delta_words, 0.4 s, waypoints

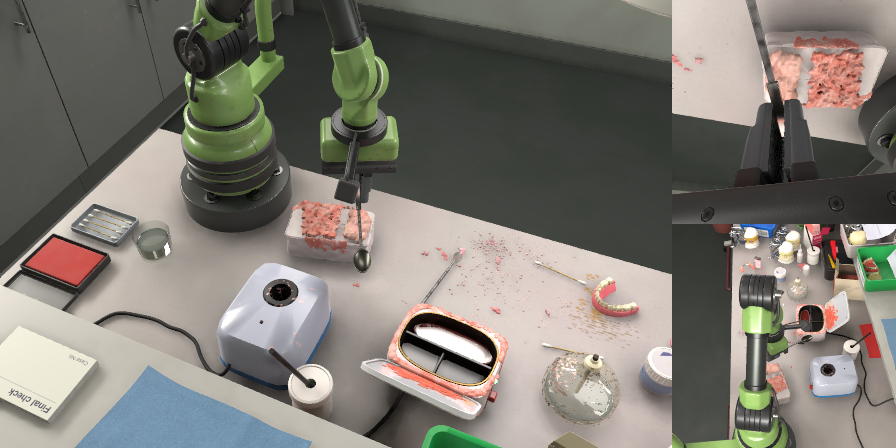R 18 570 631, -1 100 5, -100 -1 -2, 6. Camera 1481, -1 71 70, 100 2 0

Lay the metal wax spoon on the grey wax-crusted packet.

R left 9 down 30 away 80 tipnear 3 cw 28 close 6
